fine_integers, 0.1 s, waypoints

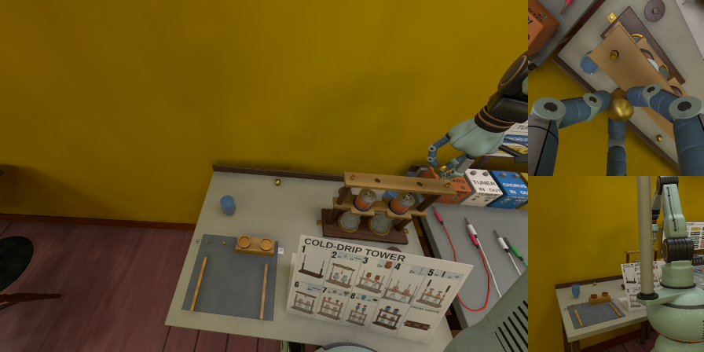R 463 -215 1080, 4 -2 -100, -30 95 -3, 17, tips 0 -13 145, 17 10 146, -15 9 145. Base. Head 6 52. Camera 47 218 1516, 61 6 -79, 10 -99 0
46300,-21454,108000,-4716,30663,-392,1742,0,-1327,14499,1692,955,14585,-1472,935,14457,0,0,0,1040,9084

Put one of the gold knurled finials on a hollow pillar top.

45311,-22930,108139,-8257,29839,-507,2114,100,1275,12802,-2010,-1149,11286,1802,-766,11903,64,36,1,1033,9000
